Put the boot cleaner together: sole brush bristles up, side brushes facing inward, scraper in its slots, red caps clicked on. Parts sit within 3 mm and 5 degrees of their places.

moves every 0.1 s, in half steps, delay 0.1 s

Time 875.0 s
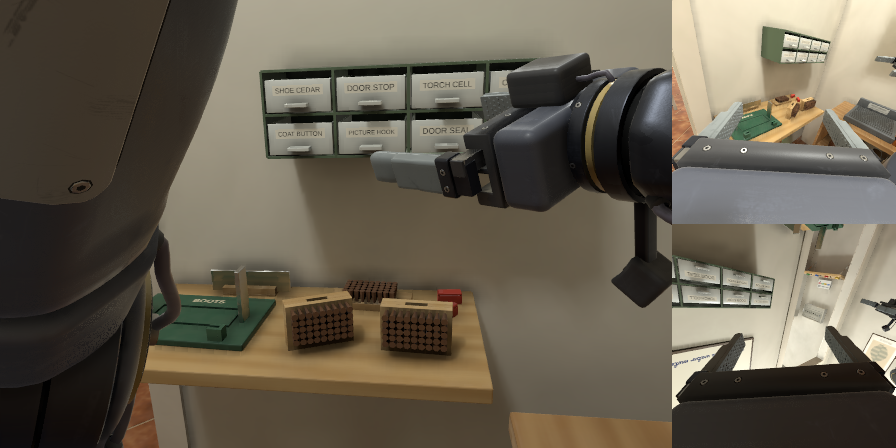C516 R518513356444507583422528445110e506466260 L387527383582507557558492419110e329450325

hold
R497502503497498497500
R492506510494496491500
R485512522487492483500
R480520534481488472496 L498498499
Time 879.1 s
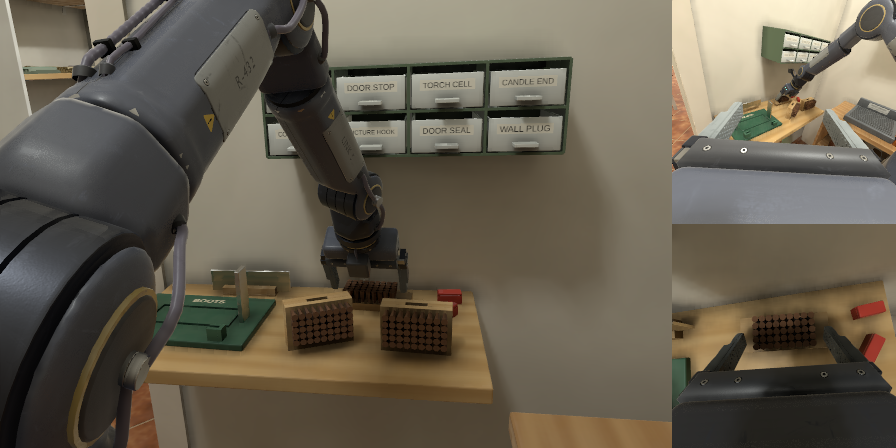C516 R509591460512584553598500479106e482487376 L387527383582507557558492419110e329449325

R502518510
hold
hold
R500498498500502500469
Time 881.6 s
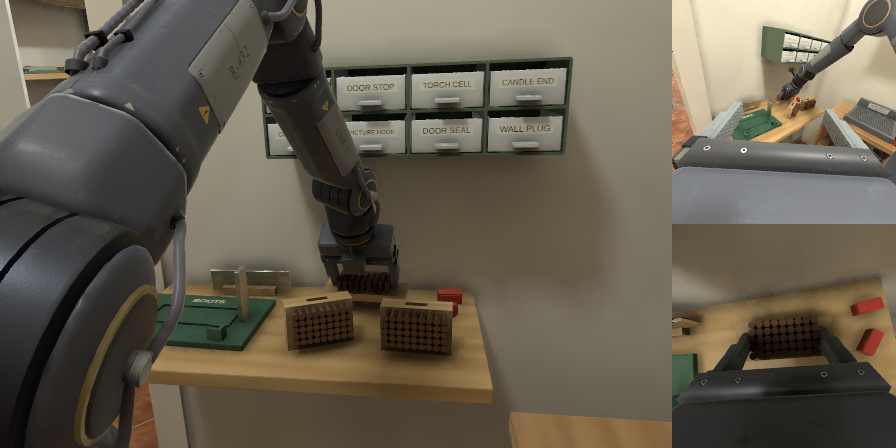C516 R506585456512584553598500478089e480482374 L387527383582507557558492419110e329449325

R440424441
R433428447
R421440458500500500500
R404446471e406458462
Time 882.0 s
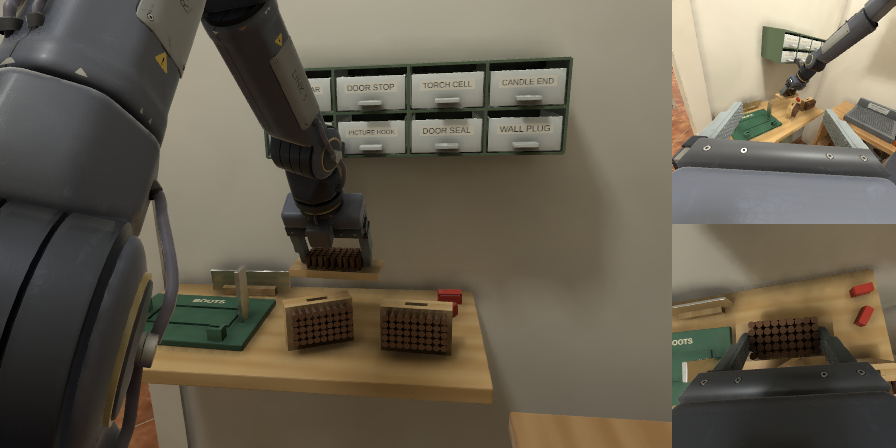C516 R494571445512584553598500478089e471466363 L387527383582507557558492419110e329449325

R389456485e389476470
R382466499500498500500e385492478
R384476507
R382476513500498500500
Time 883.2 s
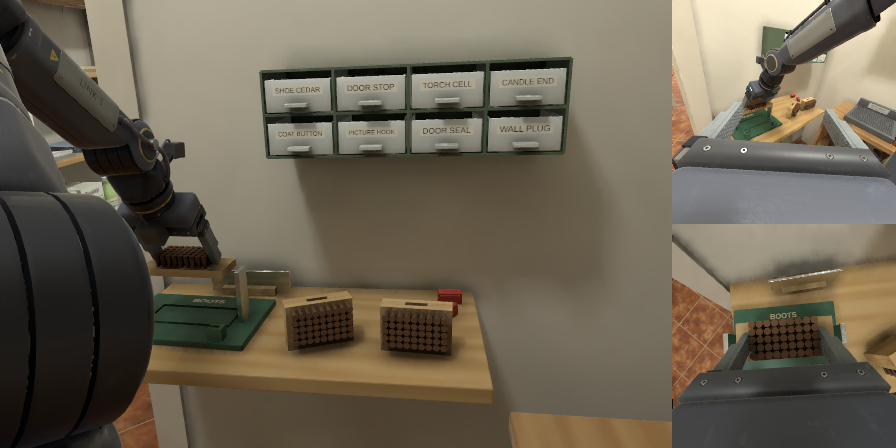C516 R436573449511584553598500480089e420474356 L387527383582507557558492419110e329449325

R501568498
R501546498
R501522498
hold
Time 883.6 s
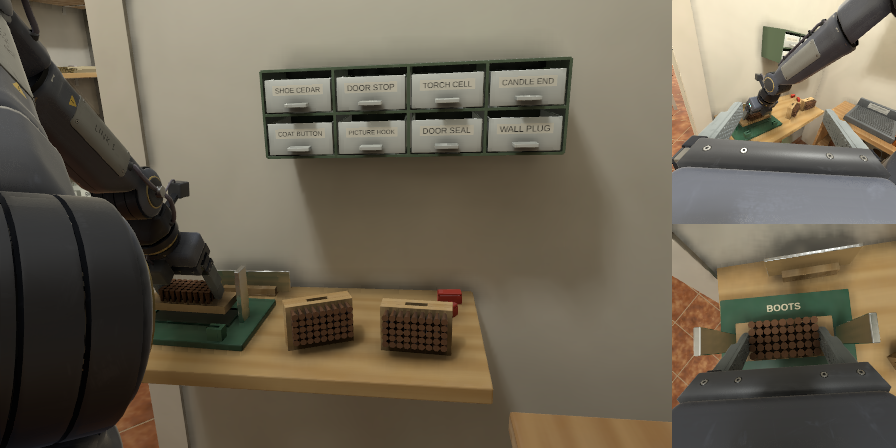C516 R436587449510584553598500481089e421481363 L387527383582507557558492419110e329449325

hold
R501498498
R502504500
R502510500501500498500
R502512500
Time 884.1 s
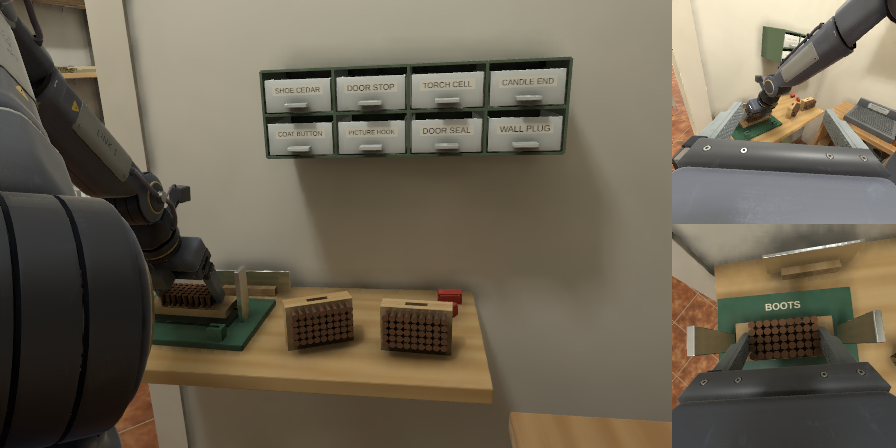C516 R436588449511584553598500481089e421482363 L387527383582507557558492419110e329449325

R501510498
R501510498
R501510498
R501508498
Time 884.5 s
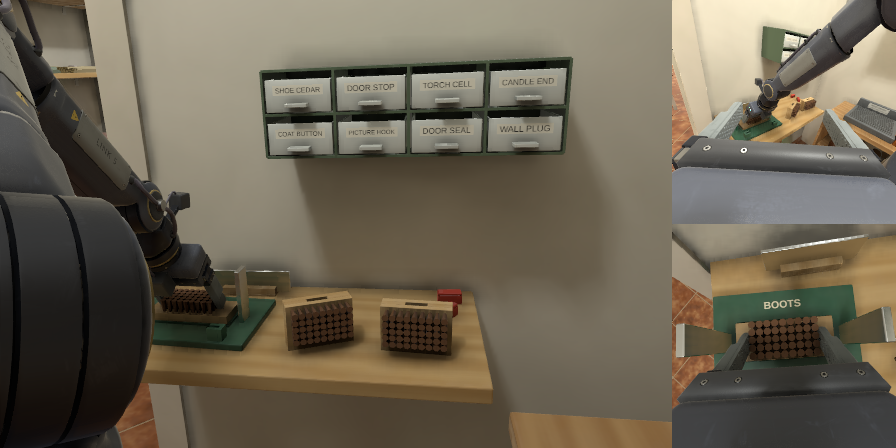C516 R436590449511583554598500481089e420484364 L387527383582507557558492419110e329449325

hold
R501500498
hold
R501500498500500500513
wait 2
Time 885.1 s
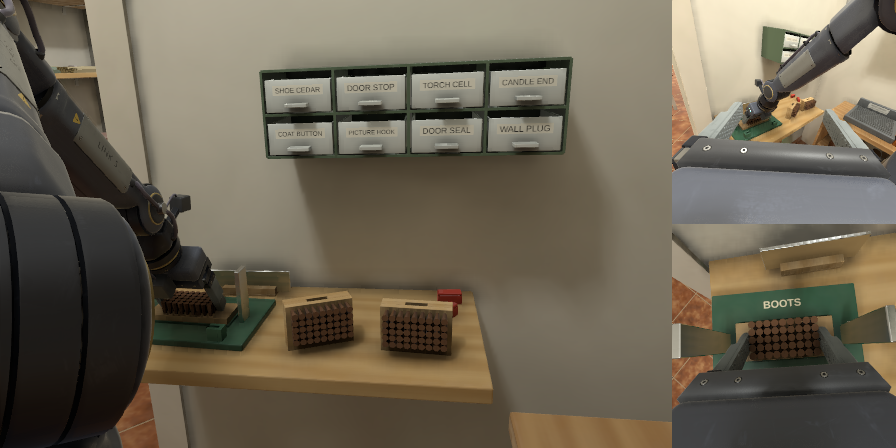C516 R436591449511584554598500480089e420484364 L387527383582507557558492419110e329449325

hold
R500498498
R500488492
R500474484
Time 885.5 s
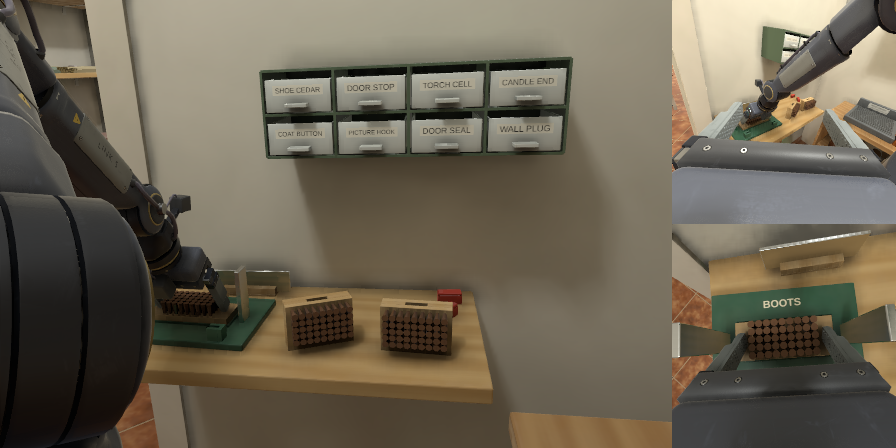C516 R436591449511584554598500480102e420484364 L387527383582507557558492419110e329449325

R503452470499506502500
R511438462495516505466
R537432460490530509500
R565434463486544512500
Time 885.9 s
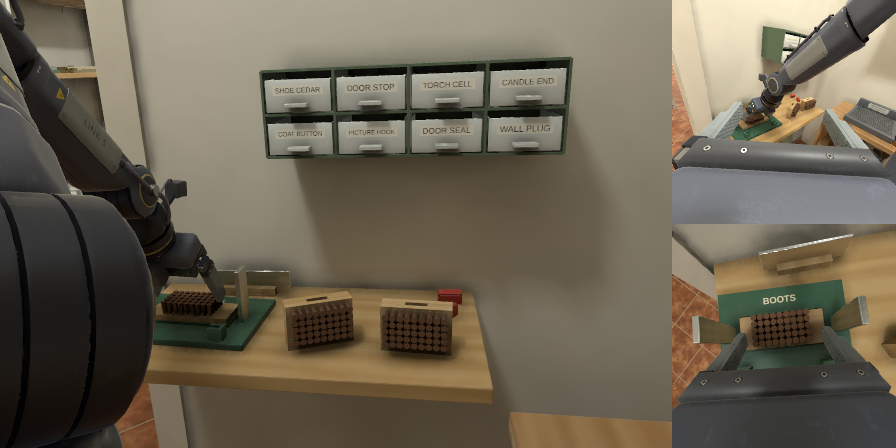C516 R436582443512585552597501476102e419477358 L387527383582507557558492419110e329449325

R584442466485554514500e491488480
R589452467486560512500e490502492
R593464468488562509500e493512504
R597476467489562505500
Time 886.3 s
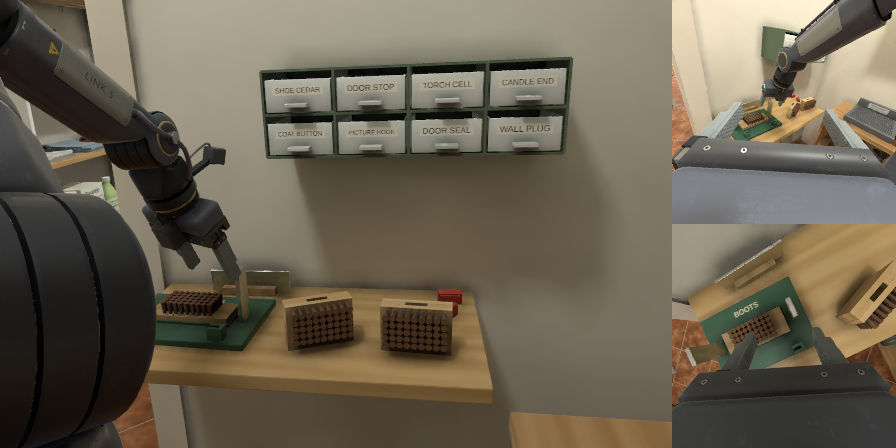C516 R454570436522591536579506438068e417474353 L387527383582507557558492419110e329450325

R603494466490564502500
R602508464492562500500
R593522468494552500500
R582528473496544499500
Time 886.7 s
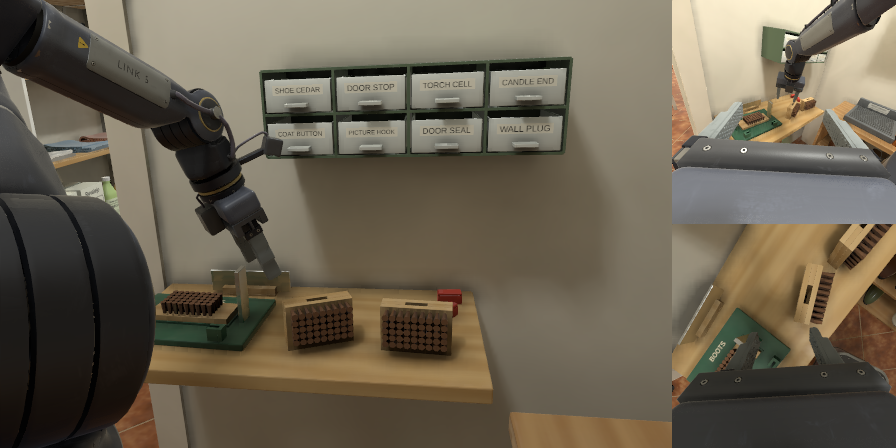C516 R472569429531593519548502412068e418478358 L387527383582507557558492419110e329450324

R562528482497530497500
R537524491499518496500
R516512496
hold
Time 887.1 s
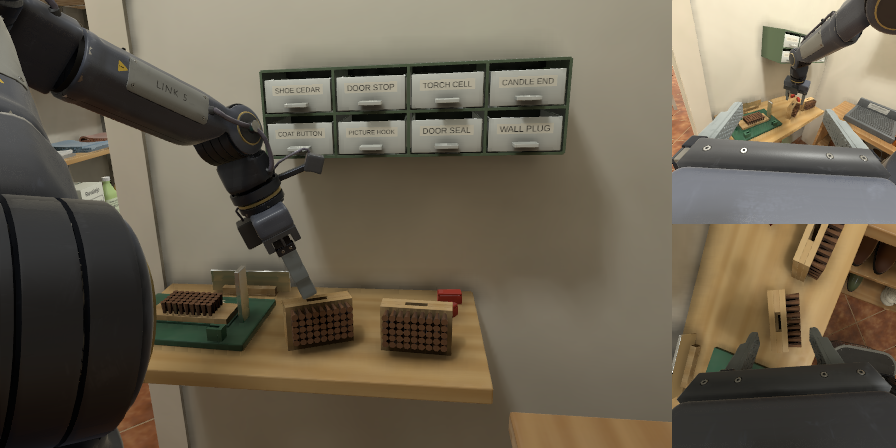C516 R485574426536593509526499404068e421485365 L387527383582507557558492419110e329450324

R500498498
hold
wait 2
R504510499
R511524501500500502500
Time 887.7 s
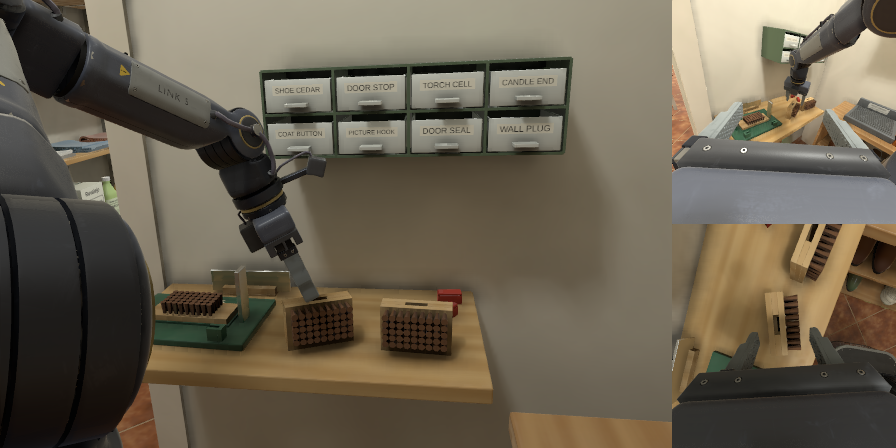C516 R485575426536593509526500403068e421485365 L387527383582507557558492419110e329450324

R519544503
R524556504e516536529
R519550501
R513532501
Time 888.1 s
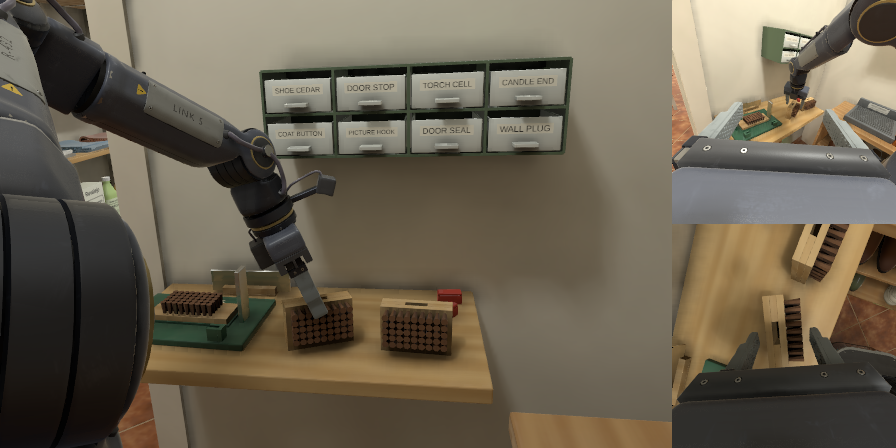C516 R488583427535593509526500403068e424489369 L387527383582507557558492419110e329450324

R508516498
hold
hold
R500498500500500500467
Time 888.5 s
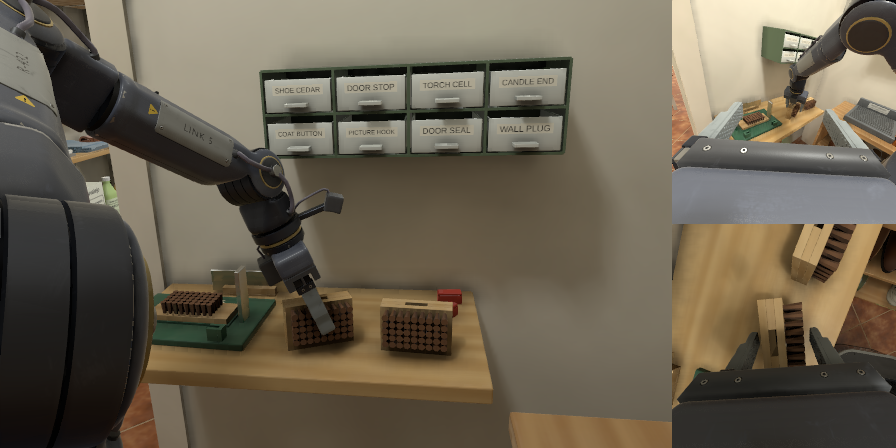C516 R490588427535593509526500403068e425492371 L387527383582507557558492419110e329450324

hold
hold
hold
hold
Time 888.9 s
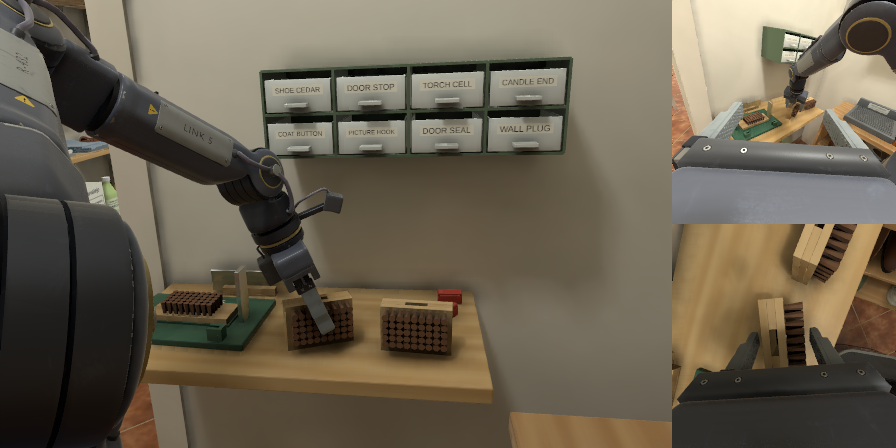C516 R490588427535593509526500403058e425492371 L387527383582507557558492419110e329450324

hold
hold
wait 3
R497488497
R491474496500496500500
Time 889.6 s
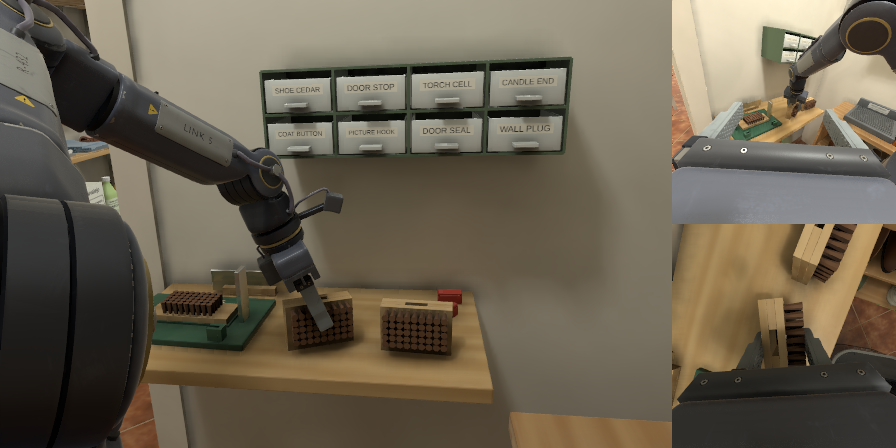C516 R490587427535593509526500403049e425492371 L387527383582507557558492419110e329450324

R477452498502490500500
R463436499500482500500
R445422504500472500500
R432418509500464500500
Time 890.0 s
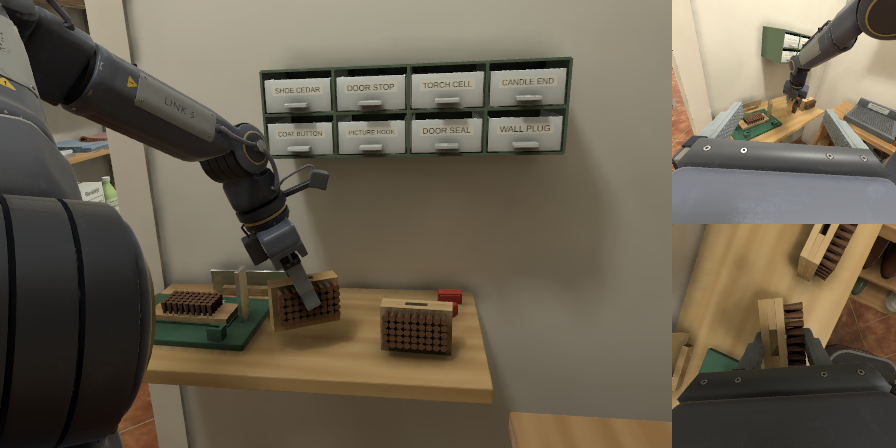C516 R482575427534593514538500407049e421483364 L387527383582507557558492419110e329450324

R423418513500460500500
R418426517500458500500e481458451
R413440524500456500500e485468458
R406452530500452500500e490476468
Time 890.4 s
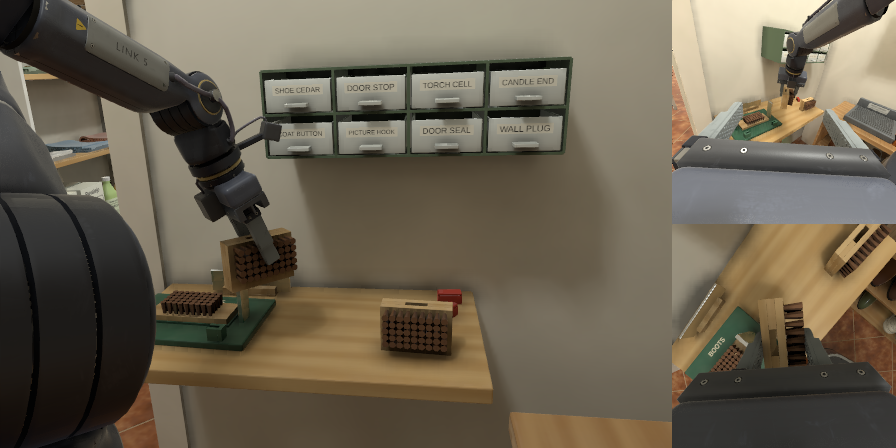C516 R465560431528593523564500423049e418473353 L387527383582507557558492419110e329449325

R404470535500454500500
R401482542500454502500
R400494546500454502500
R398498546500454502500
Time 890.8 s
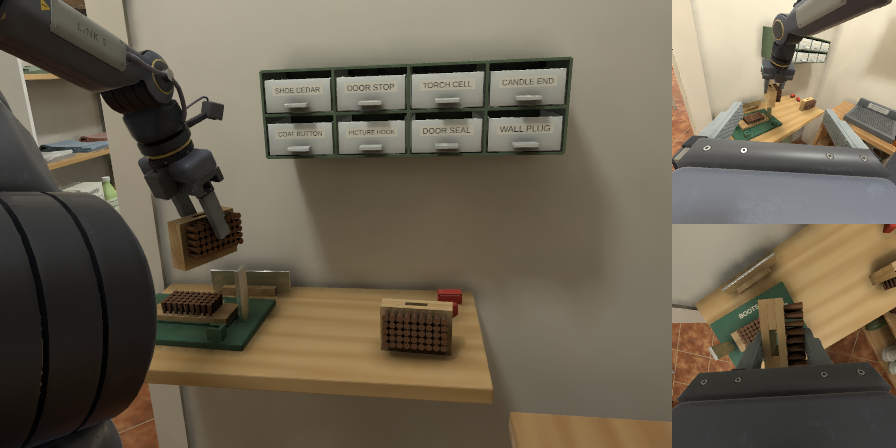C516 R447556439520593530584500445049e417471350 L387527383582507557558492419110e329450325

R398502546500458500500
R400504546502462500500e489532521
R411508541502468501500e487536524
R428510533500476502500
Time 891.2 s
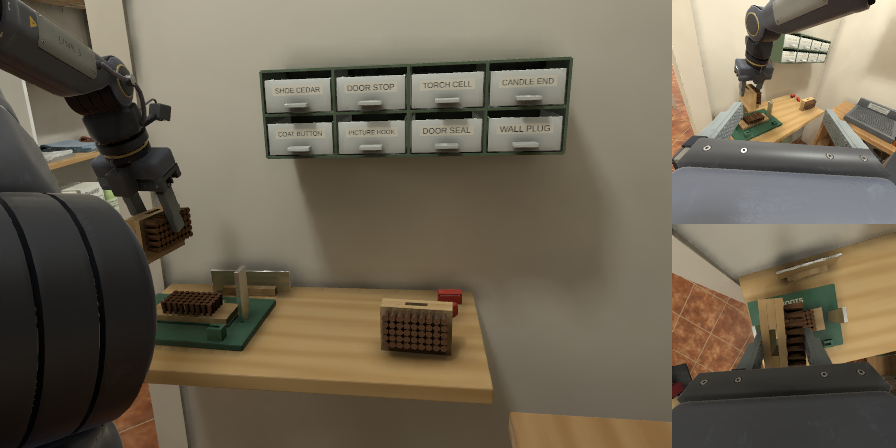C516 R423558450510593535597500474049e415477355 L387527383582507557558492419110e329450324

R455514520500486502500
R480516509
R497510503
R502502500500500500500
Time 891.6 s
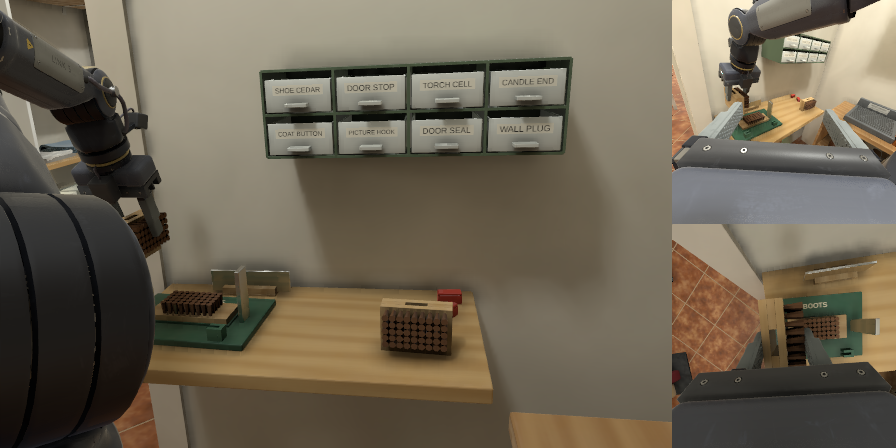C516 R417560453507593536598500480049e415481357 L387527383582507557558492419110e329449325

R501498498
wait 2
R501500498
R503504497
R503508497
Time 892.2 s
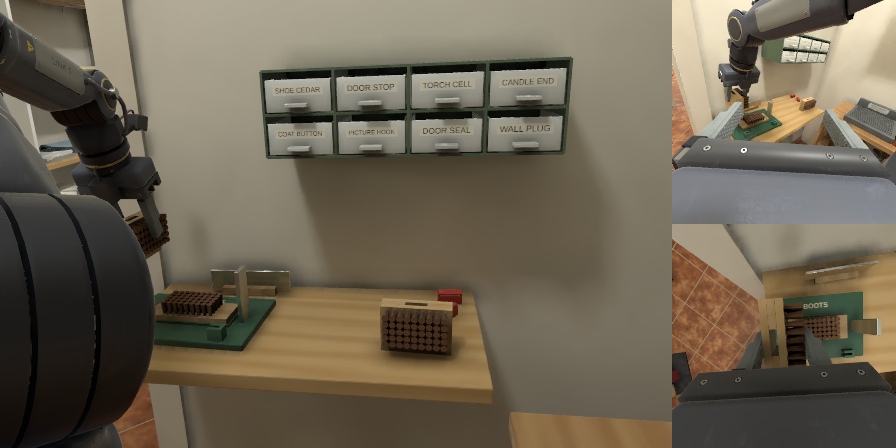C516 R417561453507593536598500480049e414481357 L387527383582507557558492419110e329450325

R503510497
R501510498
R501512498
hold
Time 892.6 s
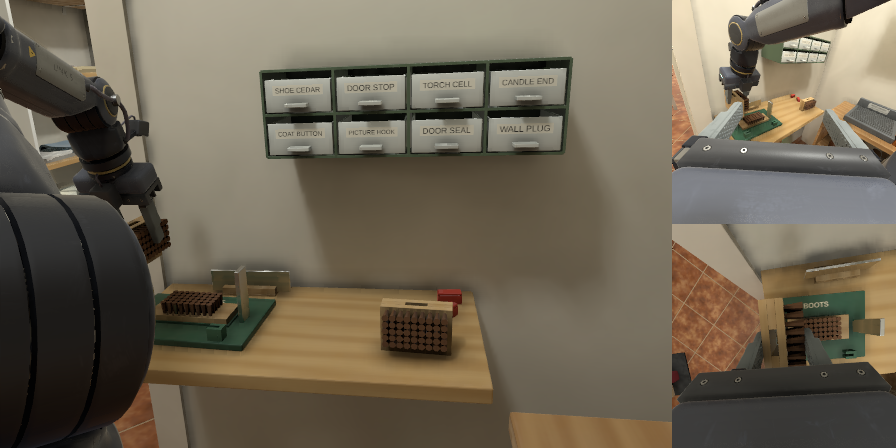C516 R417564453507593535598500480049e414482358 L387527383582507557558492419110e329450325

hold
hold
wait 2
R501512498
R501530498
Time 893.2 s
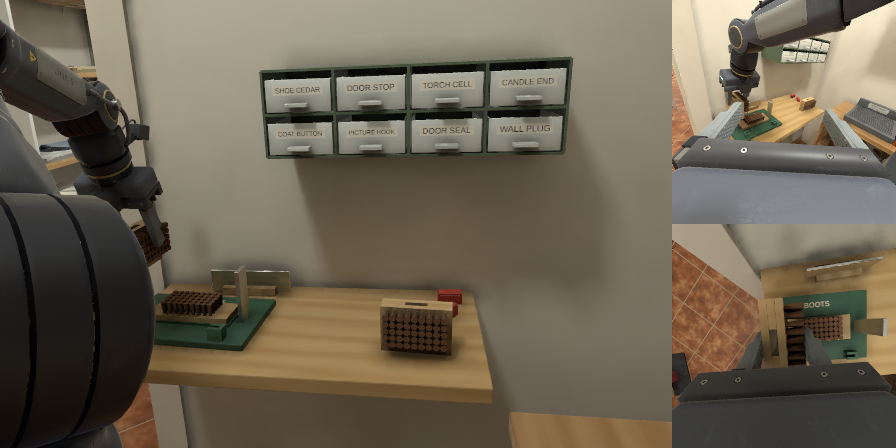C516 R417565453507593536598500480049e414483358 L387527383582507557558492419110e329449325

R501554498
R501570498
R500570498
R500554498
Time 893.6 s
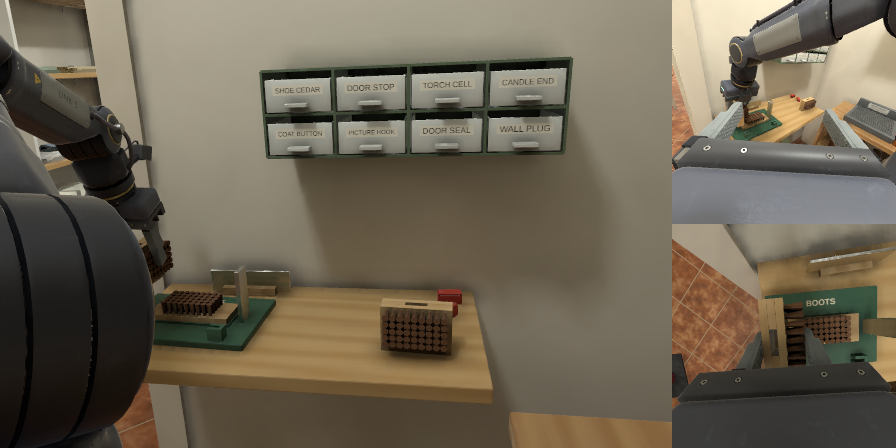C516 R417577453507593535598500480049e413489361 L387527383582507557558492419110e329450325

R500534498
R500522498
R500512498
R500506498
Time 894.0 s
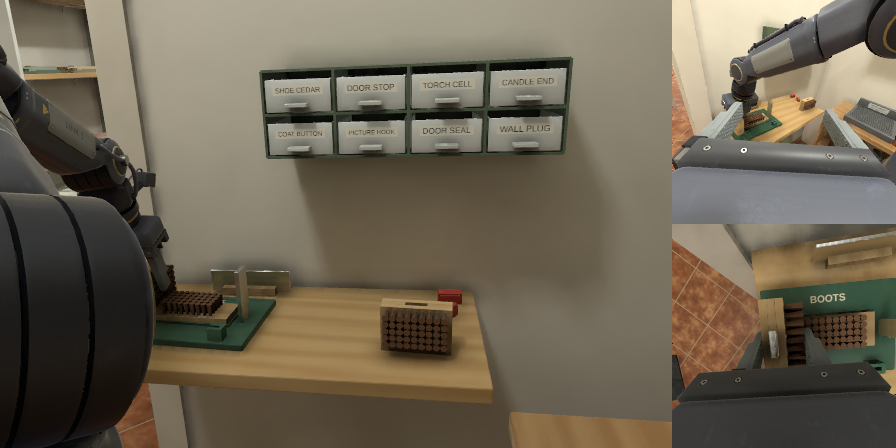C516 R417584453507593535598500480049e413492363 L387527383582507557558492419110e329449325

hold
hold
R501498498
hold
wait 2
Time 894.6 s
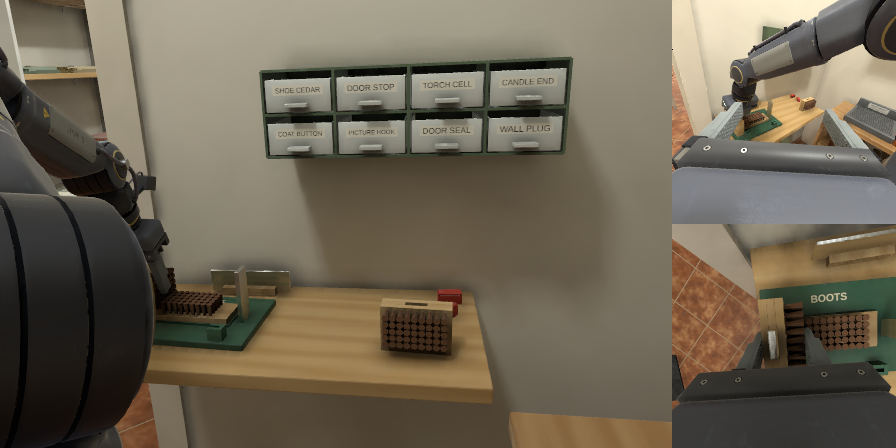C516 R417585453507593536598500480049e413492363 L387527383582507557558492419110e329450325

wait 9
R501498498500500500513 L497500497495504497500
R501496498 L488500493488508493500
R500488494 L478502487479518491500
R499474490 L470504481472530495500
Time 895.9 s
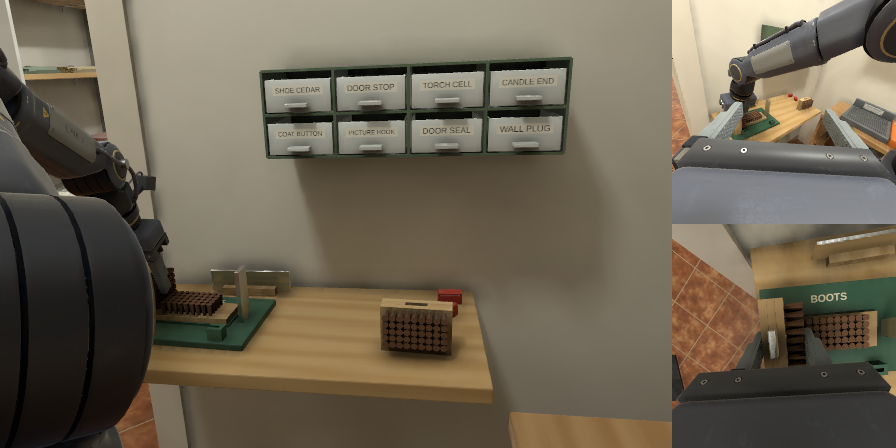C516 R417585453507593536598500480063e412491363 L385528382584507554554485417110e328450324

R500456484 L465510478464540505500
R504444476 L463514474461546518500
R528442470 L463516474463544532500
R558446467500500500540 L461516477463538542500
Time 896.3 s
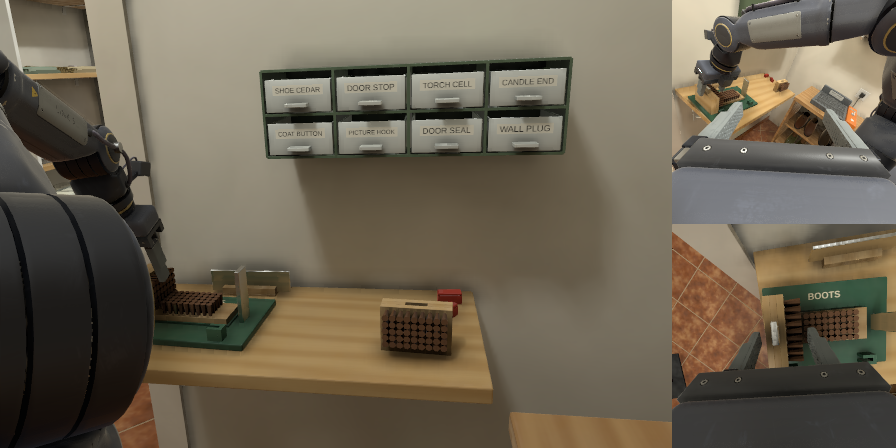C516 R417575449507593536598500480062e413483357 L377530378594523524531466411110e329449323

R590456465500500500540 L464516478468528552500
R610462464500500500540 L462518481472520559500
R623470463498500500540e564444494 L461518483479512565500
R621476465498500500529 L462516489486504567500
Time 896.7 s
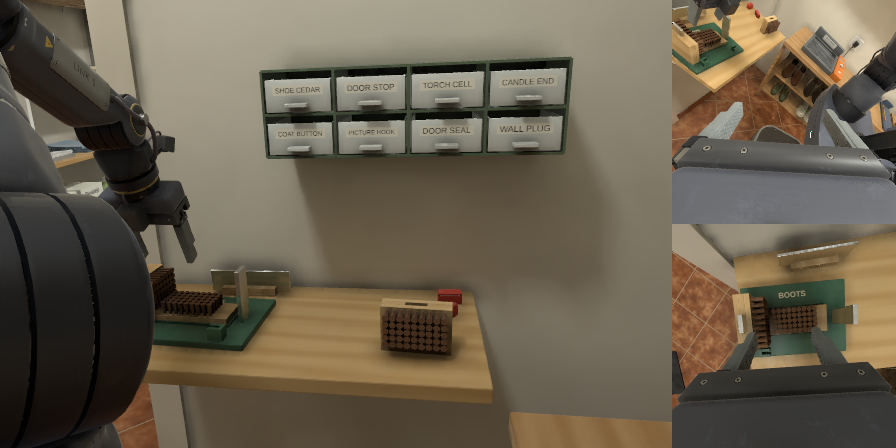C516 R436567442507593536598500481088e425469355 L369534374581559498529457414110e332446316

R625482464500502500500 L460514489493498570500
R623486465 L461512491497494569500
R625492462 L457512492503490567500
R625496464 L453510493507486566500
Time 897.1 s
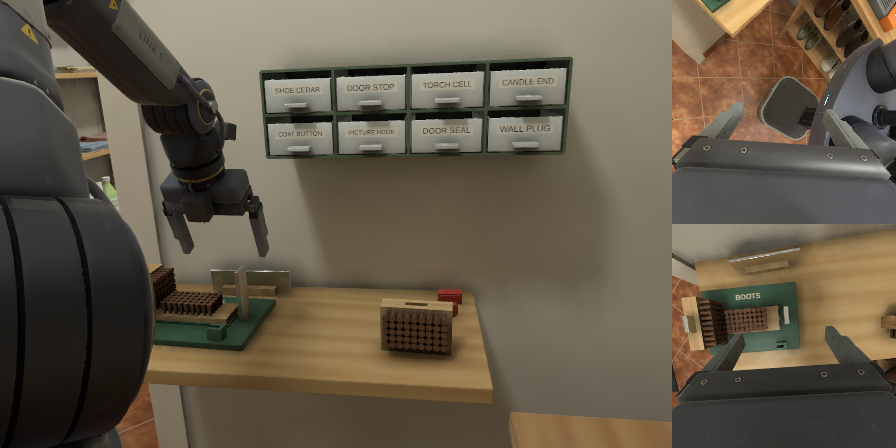C516 R461563435507593536598500480110e442460354 L360537373543590496548473417110e333445306

R623502465 L455508493511486559500
R623506465500502500500e582488504 L458504496513486550500
R619512466 L468502496511488534500
R619518466 L477502498509492520500
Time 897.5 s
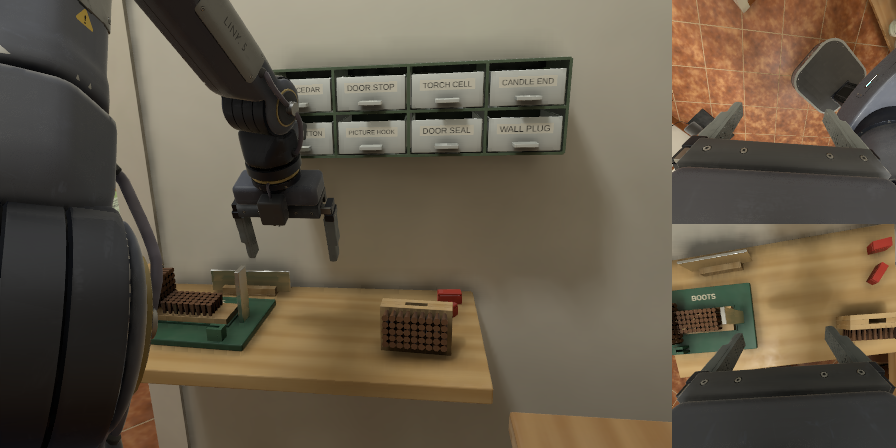C516 R487564428507593536598501480110e460457354 L351538372506600506562501422110e332445300

R623524465 L489500497505496511500
R619526466 L497500497
R608528471
R589530477
